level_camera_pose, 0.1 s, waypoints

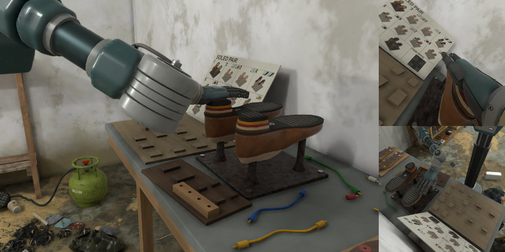R 90 281 920, 36 88 30, 70 -47 53, 30, tips 55 103 75, 27 143 96, 4 153 102, -18 145 97, -40 123 85. Base. Camera 1226, 0 32 95, 100 0 0
R522570480536588530570453553030t500500500i500500500m500500500r500500500l500500500 B500500500

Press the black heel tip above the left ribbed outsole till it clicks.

R522576480536588530570453553030m500499501
